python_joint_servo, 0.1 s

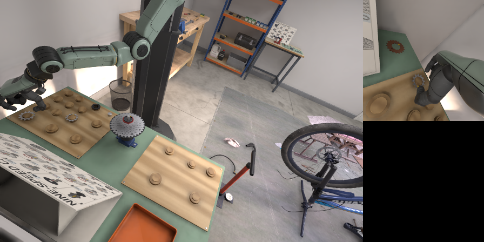R joints 73 27 65 -22 -61 34, 226 -661 44, -3 0 -100, -22 -97 1, 32, tips 21 21 132, 21 92 133, 8 53 89, -13 48 79. Torso joints 755. Base. Camera 900 -448 637, -56 48 -68, 43 87 26
arm.servo_j([1.277, 0.470, 1.139, -0.378, -1.065, 0.600])
arm.gripper.move(0.032)
arm.move_thumb(0.021, 0.021, 0.132)
arm.move_index(0.021, 0.092, 0.133)
arm.move_middle(0.008, 0.053, 0.089)
arm.move_ring(-0.013, 0.048, 0.079)
torso.move(0.755)
base.move(0.000, 0.000, 0.000)

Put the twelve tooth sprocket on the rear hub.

arm.servo_j([1.278, 0.483, 1.076, -0.414, -1.014, 0.645])
